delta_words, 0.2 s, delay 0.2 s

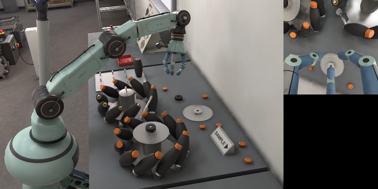R 101 667 1327, -18 92 -36, 19 39 90, 36, tips 0 -26 146, 23 13 146, -23 13 147. Base. Camera 895, -4 51 86, 100 7 0

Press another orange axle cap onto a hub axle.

R down 1t500499500i500500500m500500500 B517490500
